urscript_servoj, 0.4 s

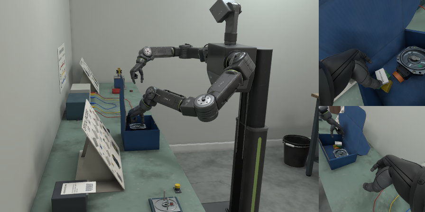R joints 75 80 -75 100 108 -56 -9, 496 -337 260, -13 24 -96, 88 47 0, 25, tips 13 13 104, 12 66 105, 5 37 62, -8 34 56, -18 33 50. L joints 51 34 -65 99 38 -62 55, 559 66 120, -3 -20 -98, -98 17 0, 38, tips 13 -5 105, 12 -74 105, 5 -37 62, -8 -34 55, -18 -33 48. Torso joints 780. Base. Camera 735 1652 655, -18 -95 -26, -98 18 2
servoj([1.3080, 1.3914, -1.3096, 1.7487, 1.8930, -0.9747, -0.1579]) # right
rq_move(175) # right
set_thumb([0.013, 0.013, 0.104]) # right
set_index([0.012, 0.066, 0.105]) # right
set_middle([0.005, 0.037, 0.062]) # right
set_ring([-0.008, 0.034, 0.056]) # right
set_little([-0.018, 0.033, 0.050]) # right
servoj([0.8911, 0.5979, -1.1368, 1.7296, 0.6545, -1.0846, 0.9576]) # left
rq_move(136) # left
set_thumb([0.013, -0.005, 0.105]) # left
set_index([0.012, -0.074, 0.105]) # left
set_middle([0.005, -0.037, 0.062]) # left
set_ring([-0.008, -0.034, 0.055]) # left
set_little([-0.018, -0.033, 0.048]) # left
set_torso([0.780])
set_base([0.000, 0.000, 0.0000])

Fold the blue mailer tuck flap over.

rq_move(177) # right
set_thumb([0.013, 0.014, 0.104]) # right
set_middle([0.005, 0.036, 0.062]) # right
set_little([-0.018, 0.033, 0.049]) # right
servoj([0.9129, 0.6037, -1.1233, 1.7491, 0.6824, -1.1171, 0.9508]) # left
rq_move(135) # left
set_ring([-0.009, -0.034, 0.055]) # left
set_little([-0.018, -0.033, 0.050]) # left
